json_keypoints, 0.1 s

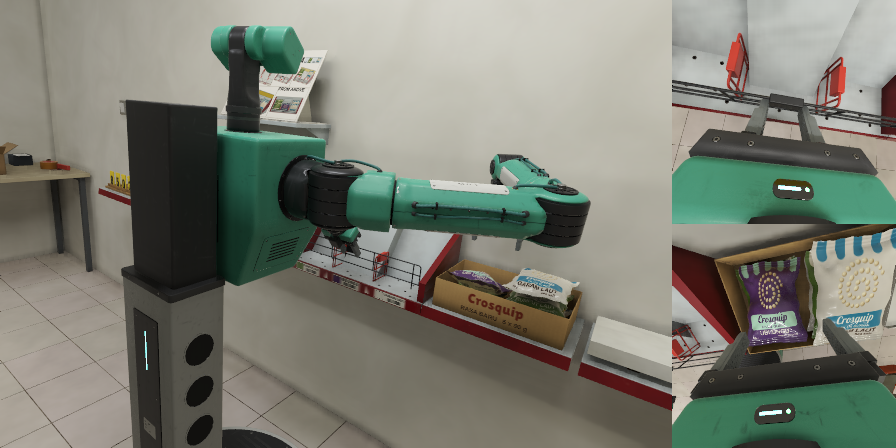R 611 -428 182, 9 0 -100, 0 -100 0, 110. L 497 -18 65, 64 -1 -77, 1 -100 2, 43. Base. Camera -554 -712 496, 78 57 -26, 60 -79 8
{"right": {"points": [600.1, -428.2, 301.4, 611.2, -363.4, 181.9, 611.7, -493.2, 182.0]}, "left": {"points": [420.3, -16.8, 156.8, 497.6, -49.4, 65.3, 496.9, 14.1, 64.1]}, "base": [0.0, 0.0, 0.000]}

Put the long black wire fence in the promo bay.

{"right": {"points": [600.1, -428.2, 301.2, 611.1, -363.4, 181.7, 611.6, -493.1, 181.8]}, "left": {"points": [420.3, -15.9, 150.2, 497.5, -43.7, 58.7, 497.0, 9.8, 57.6]}}
